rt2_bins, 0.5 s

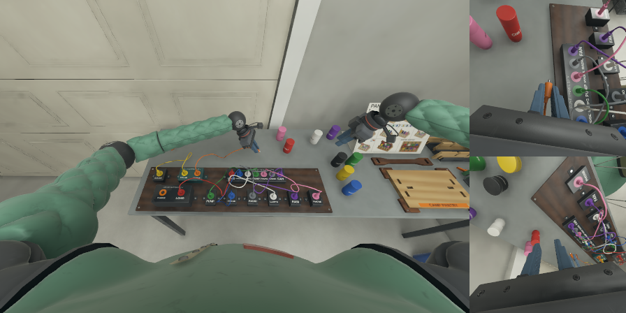R 585 -448 301, 17 30 -94, -86 51 0, 27. L 669 -119 133, -13 -52 -84, -97 26 0, 13. Base. Head 0 54. Camera 135 -5 814, 58 0 -81, 0 -100 0

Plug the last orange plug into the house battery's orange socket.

0 128 128 128 128 128 128 192 116 155 204 169 115 69 255 128 128 128 128 128
